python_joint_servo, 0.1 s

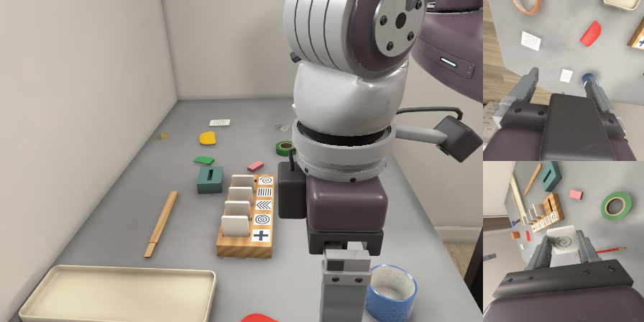R joints 37 32 56 101 -80 -45 -124, 349 -212 154, 44 54 -71, -12 -75 -65, 49. L joints 35 27 27 101 0 25 -35, 360 398 230, 0 0 -100, 0 -100 0, 94. Torso joints 817. Base. Camera 402 628 484, 12 -86 -49, -99 -10 -6
right.servo_j([0.651, 0.550, 0.982, 1.757, -1.391, -0.791, -2.172])
right.gripper.move(0.049)
left.servo_j([0.611, 0.472, 0.473, 1.769, -0.001, 0.428, -0.610])
left.gripper.move(0.094)
torso.move(0.817)
base.move(0.000, 0.000, 0.000)

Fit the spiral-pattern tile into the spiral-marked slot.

right.servo_j([0.544, 0.648, 0.976, 1.569, -1.508, -0.958, -2.353])
right.gripper.move(0.039)
left.servo_j([0.612, 0.473, 0.472, 1.769, 0.001, 0.429, -0.612])
